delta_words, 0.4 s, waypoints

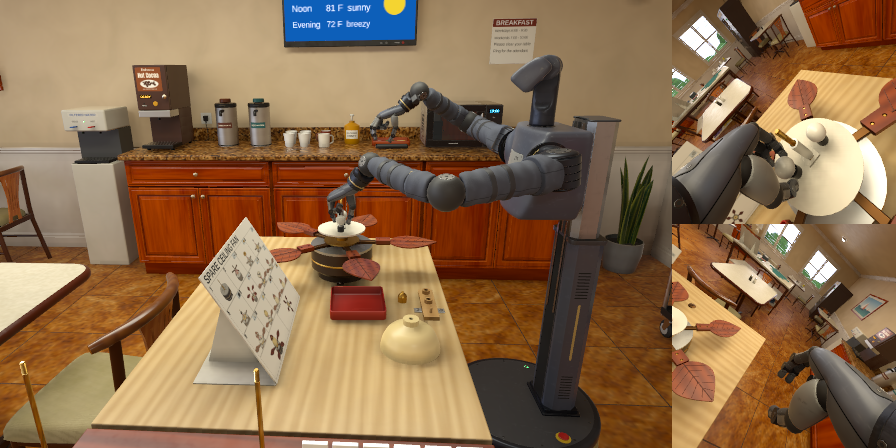R 182 263 1846, -17 99 2, -98 -17 7, 41, tips 15 19 125, 24 75 125, 6 75 125, -10 40 66, -22 39 60. L 12 471 1450, 0 100 2, 91 1 -40, 20, tips 15 -22 124, 16 -70 125, 7 -45 69, -10 -41 62, -22 -40 56. Base. Camera 1437, 0 32 95, 100 1 0

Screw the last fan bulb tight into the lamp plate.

R right 0 close 1t500500500i500500500m500500500r500500500l500500500 L right 0 close 19t497487498i501513498m500500499r500500500l500500500
